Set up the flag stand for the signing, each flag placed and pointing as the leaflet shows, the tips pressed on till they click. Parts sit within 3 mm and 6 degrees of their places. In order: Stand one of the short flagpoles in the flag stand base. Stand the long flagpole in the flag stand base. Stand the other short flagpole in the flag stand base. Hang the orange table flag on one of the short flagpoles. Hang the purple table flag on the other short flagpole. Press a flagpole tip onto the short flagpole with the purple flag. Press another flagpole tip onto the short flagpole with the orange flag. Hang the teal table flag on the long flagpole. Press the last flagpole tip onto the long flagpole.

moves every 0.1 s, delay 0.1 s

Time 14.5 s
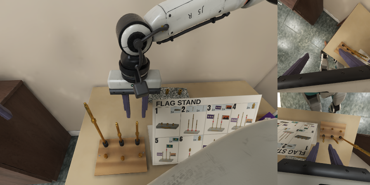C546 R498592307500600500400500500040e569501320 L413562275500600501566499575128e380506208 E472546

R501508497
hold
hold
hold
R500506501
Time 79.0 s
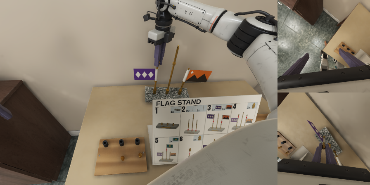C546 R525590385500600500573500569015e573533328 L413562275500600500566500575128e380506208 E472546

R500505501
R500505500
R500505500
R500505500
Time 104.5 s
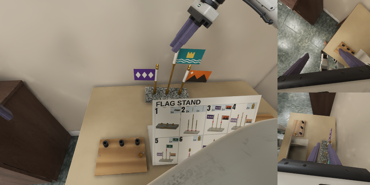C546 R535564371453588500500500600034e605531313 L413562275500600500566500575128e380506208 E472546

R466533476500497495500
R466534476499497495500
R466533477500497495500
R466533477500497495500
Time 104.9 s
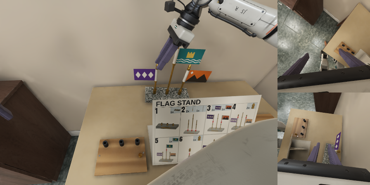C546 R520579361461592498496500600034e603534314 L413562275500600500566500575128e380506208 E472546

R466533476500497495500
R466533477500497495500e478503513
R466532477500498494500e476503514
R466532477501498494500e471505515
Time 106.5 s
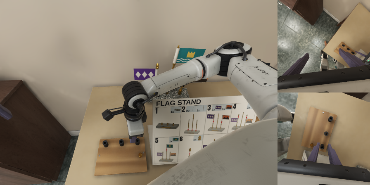C546 R495632304494600499479499598034e568549328 L413562275500600500566499575128e380506208 E472546

R519513470500498496500
R513509480500499497500
R507505489500499498500
hold
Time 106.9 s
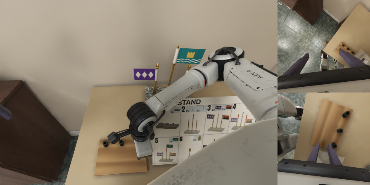C546 R502637292499600501477499597034e566552328 L413562275500600500566500575128e380506208 E472546

hold
hold
R500505500
R501512499
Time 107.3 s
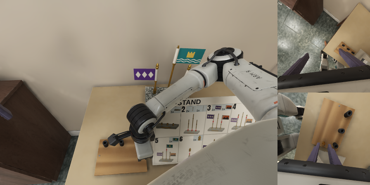C546 R502637292500600500477500597034e566553328 L413562275500600500566499575128e380506208 E472546

R501520499
R501524499
R500519500
R500512500
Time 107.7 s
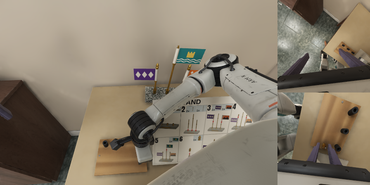C546 R503646291500600500477500597034e565557327 L413562275500600500566499575128e380506208 E472546

R500505500
hold
R500500500
R500500500500500500466
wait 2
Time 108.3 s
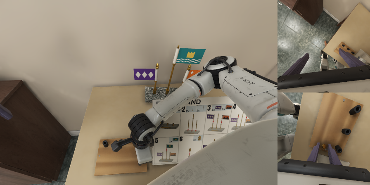C546 R502648291500600500477500597034e565559327 L413562275500600501566499575128e380506208 E472546

hold
hold
hold
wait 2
R500491500
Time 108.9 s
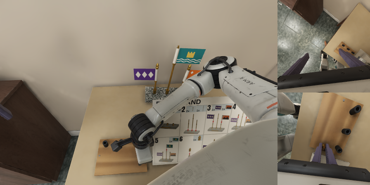C546 R502648291500600500477500597016e565559327 L413562275500600500566499575128e380506208 E472546

R500480501
R499466504
R499455508e504473505
R498452515e506467505
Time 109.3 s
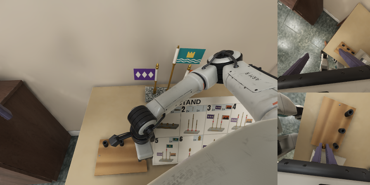C546 R502637293499600500477500597016e566554328 L413562275500600500566500575128e380506208 E472546

R497453522
R496456529
R496460534
R495464538
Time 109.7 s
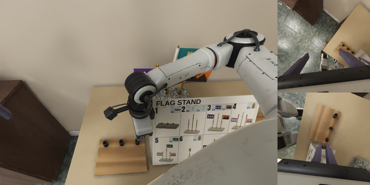C546 R501616303500600500477500597016e570541329 L413562275500600501566499575128e380506208 E472546

R494467541
R495469543
R497469544
R502469543
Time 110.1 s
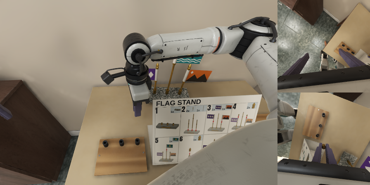C546 R499602321500600500477500597016e573534328 L413562275500600501566499575128e380506208 E472546

R507470542
R512470542
R517470541
R522471538
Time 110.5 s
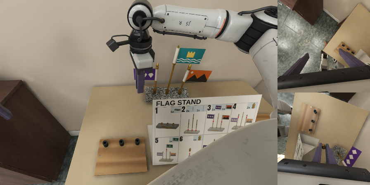C546 R502588340500600500477500597016e576529327 L413562275500600501566499575128e380506208 E472546

R527473536e511487495
R532474534e514489494
R535475531
R536476530
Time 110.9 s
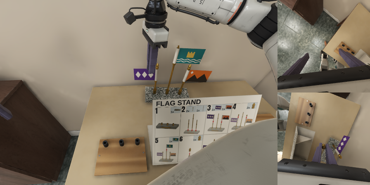C546 R515576356499600500477500597016e581525325 L413562275500600501566499575128e380506208 E472546

R537476530
R537476530
R537476530
R537477530e500484496
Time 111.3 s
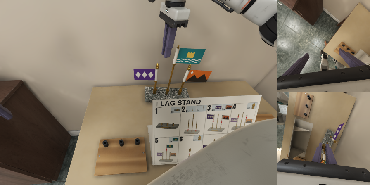C546 R531565369499600500477500597016e585523323 L413562275500600501566499575128e380506208 E472546

R536478530e496482497
R533483528e494488499
R528491524
R519500516
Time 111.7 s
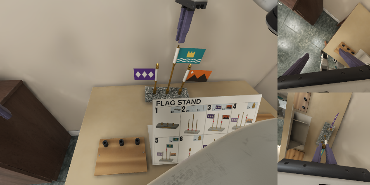C546 R546557381499600499477500597016e584516322 L413561275500600501566499575128e380506208 E472546

R509507508
R503506503
hold
hold
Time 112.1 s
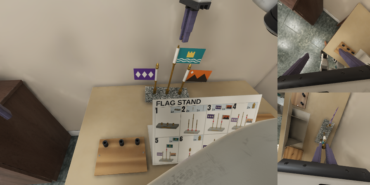C546 R550558384500600500477500597016e584517322 L413562275500600501566499575128e380506208 E472546

hold
R498501500
R495502500
R494503500
R494503500
R495503499
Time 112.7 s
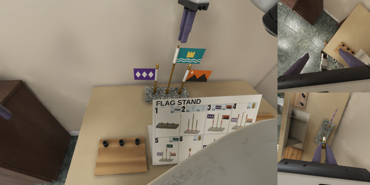C546 R549559384500600500477500597016e583517322 L413562275500600500566499575128e380506208 E472546

R496503499
R497504500
R497504500
R498505500
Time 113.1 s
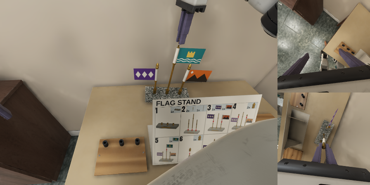C546 R547561384500600500477500597016e583518323 L413562275500600501566499575128e380506208 E472546

R499505500
R500505500
R500505500
R500504500
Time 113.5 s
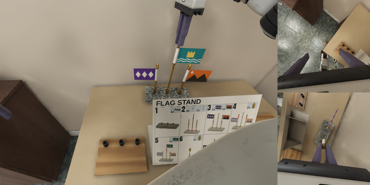C546 R546563384500600500477500597016e583518323 L413562275500600500566499575128e380506208 E472546

R501504500
R501504500
R500505500
R500505500
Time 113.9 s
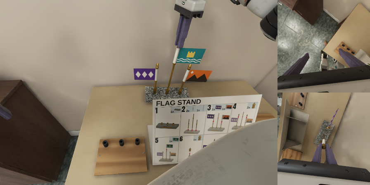C546 R546565384500600500477500597016e584519323 L413562275500600501566499575128e380506208 E472546

R500508501
R501510501
R501511501
hold
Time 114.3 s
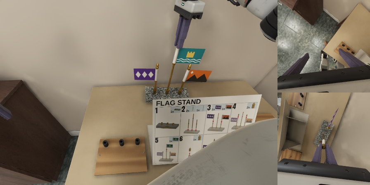C546 R546565385499600501477499597016e584520323 L413562275500600501566499575128e380506208 E472546

hold
hold
R501504500499500499519
R501500500
R501495501
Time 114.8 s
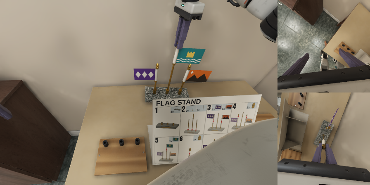C546 R546566385500600501477499597016e584520323 L413562275500600501566499575128e380506208 E472546

R501489500
R501478497
R503470492
R508471480e515483488
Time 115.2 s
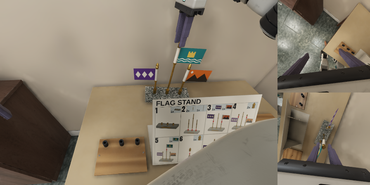C546 R547561384500600500477500597035e583518323 L413561275500600500566500575128e380506208 E472546

R514476466e531483480
R519483456e540488474
R519489453e539493473
R518493455e535503476
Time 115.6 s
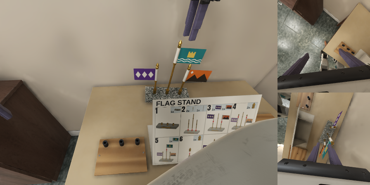C546 R552550371500600501477499597035e594511315 L413562275500600500566499575128e380506208 E472546

R516494460e528508481
R512496471e519504485
R507498482e511499489
R503499491e505500495
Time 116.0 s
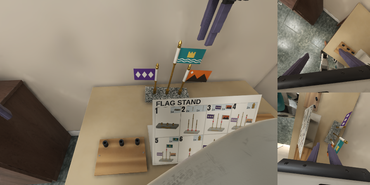C546 R559547354500600501477499597035e607513306 L413562275500600500566499575128e380506208 E472546

hold
hold
hold
hold
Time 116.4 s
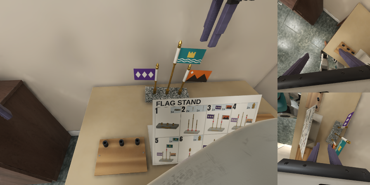C546 R560547352500600500477500597035e608513305 L413562275500600500566500575128e380506208 E472546

hold
hold
hold
hold
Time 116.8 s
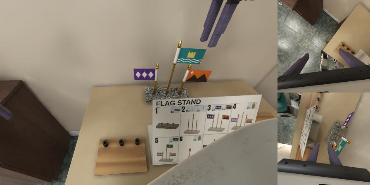C546 R560547352500600500477500597035e608513305 L413562275500600500566499575128e380506208 E472546

hold
hold
hold
hold
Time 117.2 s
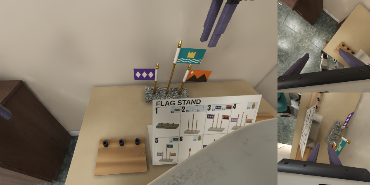C546 R560547352500600500477500597035e608513305 L413562275500600501566499575128e380506208 E472546

done
